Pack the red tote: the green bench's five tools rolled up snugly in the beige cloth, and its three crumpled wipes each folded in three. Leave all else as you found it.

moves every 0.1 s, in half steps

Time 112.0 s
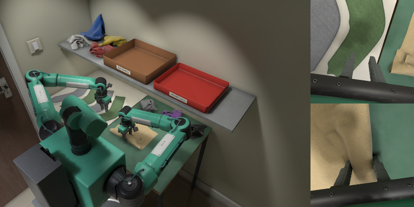C541 R462796501500600500439500420045e537719451 L420778547500600500580500440030e330705530

hold
R501498498500500500504
hold
R500498498500500500503
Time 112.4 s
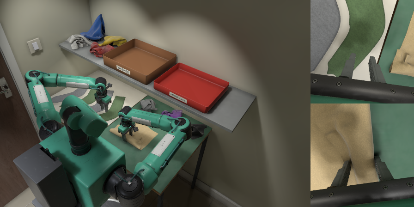C541 R462796501500600500439500420053e537718451 L420778547500600500580500440030e330705530

hold
hold
hold
R500486498500500500503
R500474498500500500504
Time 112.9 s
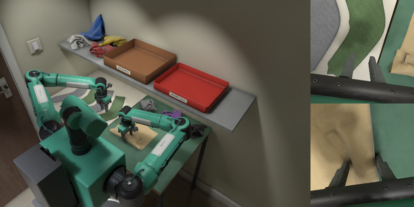C541 R462795502500600500439500420059e537718451 L420778547500600500580500440030e330705530

R501464496
R501460496
R500462498
R500470498
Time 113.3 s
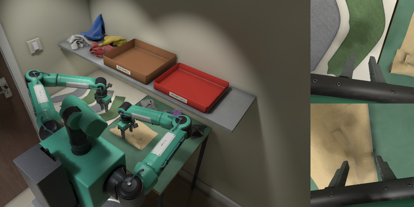C541 R462788501501600500439500420060e538714451 L420778547500600500580500440030e330705530

R499482496
hold
R501498498
hold
hold
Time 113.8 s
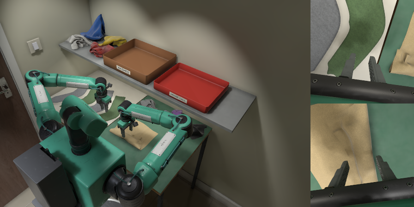C541 R462786501501600500439500420060e538713450 L420778547500600500580500440030e330705530

hold
Re504518499
Re508544498
Re510570498
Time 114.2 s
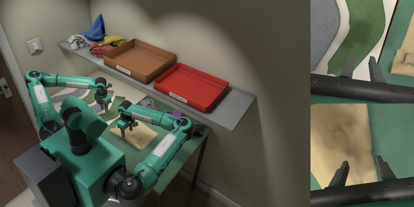C541 R462785501500600500439500420060e539717450 L420778547500600500580500440030e330705530

Re504578499
R501500498e501578498 Le502500501
Re495576497
Re495564495
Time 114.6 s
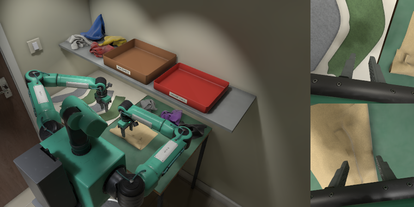C541 R462785501500600500439500420060e539733449 L420778547500600500580500440030e330705530

hold
hold
hold
R501500498500498500497
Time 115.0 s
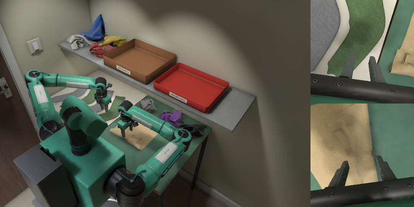C541 R462785501500600500440500420059e539738449 L420778547500600500580500440030e330705530

R510500500499490502500
R519498504497480505497
R528498504497472505500
R530498505495470505497
